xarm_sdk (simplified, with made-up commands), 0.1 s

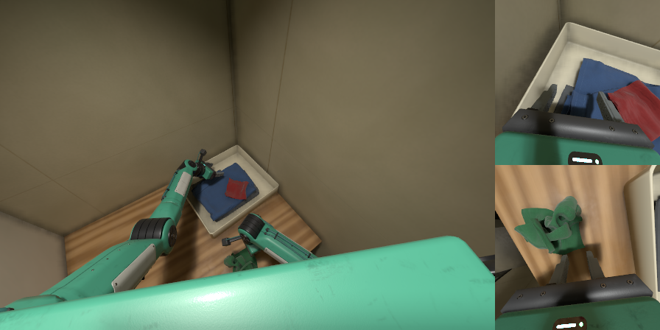R 342 -48 80, -1 5 -100, 94 34 0, 36. L 762 67 85, 45 -56 -70, -79 -62 -1, 80. Base. Head -9 52. Camera 130 -11 905, 61 -9 -79, -15 -99 0
right.set_servo_cartesian([341.5, -47.9, 80.3, 179.8, -2.9, 109.6])
right.set_gripper_position(277)
left.set_servo_cartesian([762.2, 66.5, 84.5, -179.4, -45.9, -52.2])
left.set_gripper_position(619)
base.move(0.0, 0.0, 0.0)
head.move(-8.6, 51.7)

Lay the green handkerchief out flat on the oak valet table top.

right.set_servo_cartesian([331.8, -47.6, 77.9, 179.8, -2.9, 115.4])
left.set_servo_cartesian([762.5, 66.4, 84.4, -179.4, -45.9, -52.2])
head.move(-8.5, 51.8)
